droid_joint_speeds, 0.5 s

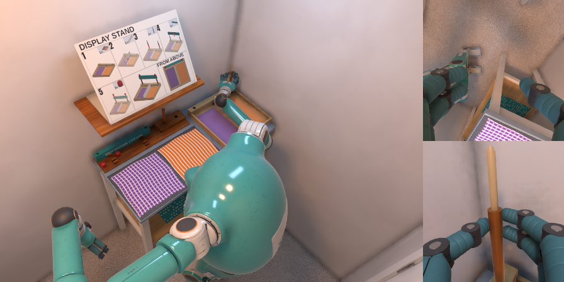R joints -1 37 31 100 140 62 -18, 308 -788 158, 20 -98 -4, -98 -20 0, 10, tips 0 -11 145, 12 15 146, -12 16 146. L joints 77 93 -68 117 -76 84 41, 362 343 148, -14 -6 -99, 99 -1 -14, 60, tips 0 39 146, 12 -38 146, -12 -38 146. Torso joints 470. Base. Camera -100 565 1270, 21 -60 -77, -90 -42 8

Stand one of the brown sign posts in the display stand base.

[0.01, -0.07, -0.05, -0.13, -0.15, -0.10, 0.15, 1.00, 0.000, 0.000, 0.000, 0.000, 0.000, 0.000, 0.000, 0.000, 0.000, 0.00, 0.00, 0.00, 0.00, 0.00, 0.00, 0.00, 0.52, 0.000, 0.000, 0.000, 0.000, 0.000, 0.000, 0.000, 0.000, 0.000, 0.000, 0.000, 0.000, 0.000]
